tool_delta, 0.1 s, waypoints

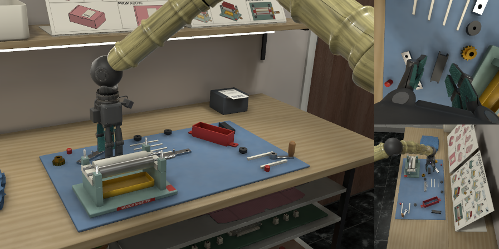R -211 510 1089, 0 100 -1, 50 -1 -87, 55. Base. Camera 562, 1 37 93, 100 -3 0

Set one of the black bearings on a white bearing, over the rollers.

R499503502500500500481 B500500500
